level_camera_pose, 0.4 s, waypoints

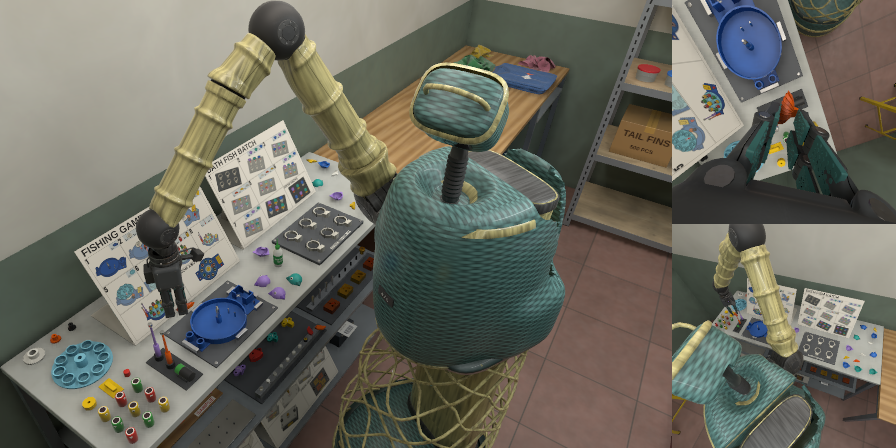R -354 915 854, 0 100 -1, 30 -1 -95, 20. Camera 1137, 2 61 79, 100 -3 0
R411729464500600499530499405020

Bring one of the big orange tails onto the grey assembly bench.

R408729495500600499512499401013
